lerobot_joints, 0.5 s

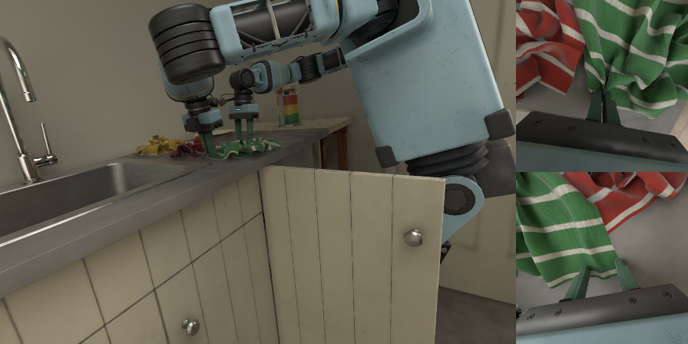R joints 98 5 -88 75 81 -81 -9, 506 53 925, 2 12 -99, 98 -19 0, 46. L joints 92 57 -81 105 85 -81 -44, 467 276 925, 0 -13 -99, -100 3 -1, 5. Torso joints 467. Base. Camera -90 838 1064, 56 -79 -26, -83 -55 -12
{"right_j1.pos": 98.1, "right_j2.pos": 4.7, "right_j3.pos": -88.2, "right_j4.pos": 74.7, "right_j5.pos": 80.9, "right_j6.pos": -81.4, "right_j7.pos": -9.4, "right_grip.pos": 42, "left_j1.pos": 91.8, "left_j2.pos": 56.6, "left_j3.pos": -81.3, "left_j4.pos": 105.5, "left_j5.pos": 84.9, "left_j6.pos": -81.4, "left_j7.pos": -44.0, "left_grip.pos": 4, "t1.pos": 467.2, "forward.pos": 0.0, "left.pos": 0.0, "turn_left.pos": 0.0}

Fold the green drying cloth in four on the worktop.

{"right_j1.pos": 97.9, "right_j2.pos": 4.8, "right_j3.pos": -88.2, "right_j4.pos": 74.7, "right_j5.pos": 80.7, "right_j6.pos": -81.1, "right_j7.pos": -9.0, "right_grip.pos": 35, "left_j1.pos": 91.6, "left_j2.pos": 56.5, "left_j3.pos": -81.5, "left_j4.pos": 105.2, "left_j5.pos": 84.8, "left_j6.pos": -81.2, "left_j7.pos": -44.2, "left_grip.pos": 7, "t1.pos": 466.7, "forward.pos": -0.1, "left.pos": 0.0, "turn_left.pos": 0.0}
